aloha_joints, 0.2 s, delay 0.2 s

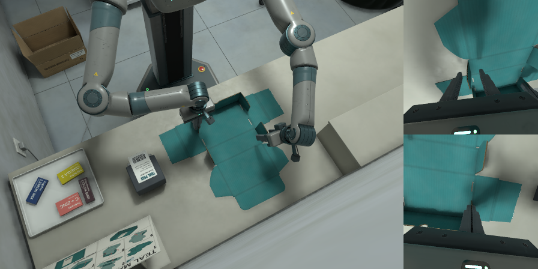R joints 67 35 -86 113 67 -88 77, 529 -139 896, 4 0 -100, 1 -100 0, 2. L joints 78 6 -95 35 104 -97 28, 688 100 913, -42 -7 -91, 0 -100 8, 52. Torso joints 801. Base. Camera 971 -382 2084, -31 19 -93, 42 91 5
[1.367, 0.106, -1.652, 0.611, 1.807, -1.687, 0.481, 0.41, 1.175, 0.616, -1.502, 1.973, 1.168, -1.538, 1.345, 0.01, 0.801, 0.000, 0.000, 0.000]

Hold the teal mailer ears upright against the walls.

[1.356, 0.135, -1.696, 0.666, 1.846, -1.637, 0.523, 0.41, 1.172, 0.618, -1.505, 1.976, 1.157, -1.532, 1.347, 0.00, 0.800, 0.000, 0.000, 0.000]
